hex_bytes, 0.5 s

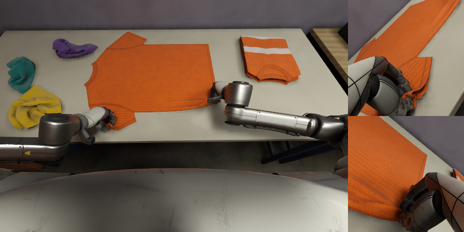R 196 595 403, 0 100 2, -2 -2 100, 3, tips 18 47 129, 24 64 133, 6 67 133, -11 68 131. L -287 594 266, 1 100 2, -35 2 -94, 7, tips 18 -43 131, 24 -65 134, 7 -68 134, -11 -68 131. Base. Head 0 62. Camera 1430, 0 88 47, 100 0 0

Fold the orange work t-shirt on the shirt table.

8078397FA800800800E5A7F77A381B81281E8128008008008007D28018007C6806800800800D8C80682E8118077D680F8007F98147FE81D800800800800800800
